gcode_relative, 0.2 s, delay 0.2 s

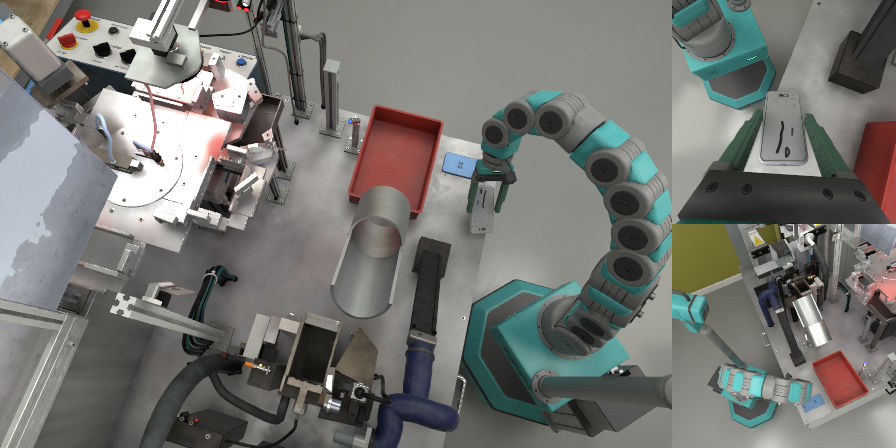R 432 109 60, -45 25 -86, 48 88 0, 61. Camera 255 642 1215, 27 -15 -95, -48 -87 0

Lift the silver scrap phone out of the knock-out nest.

G91 G1 X0.0 Y0.6 Z-12.1 A-0.1 B-0.1 C3.6 S52.1
